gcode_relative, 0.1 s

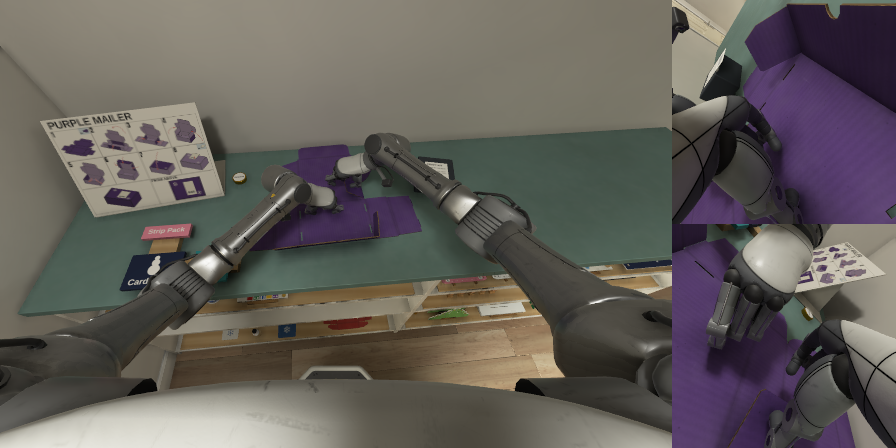R 740 -23 45, 23 14 -96, 2 99 15, 28, tips 15 20 123, 17 83 123, 7 47 81, -11 43 72. L 651 40 8, 26 1 -96, -8 100 -1, 31, tips 14 -18 122, 16 -83 123, 7 -47 80, -11 -43 72. Base. Head 0 55. Camera 124 0 703, 57 0 -82, 0 -100 0

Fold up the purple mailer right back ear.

T1 G91 G1 X-1.0 Y5.7 Z-10.2 A-0.9 B-0.2 C0.2 S31.3
T2 G91 G1 X-0.1 Y0.4 Z0.1 A0.0 B0.0 C0.0 S29.3
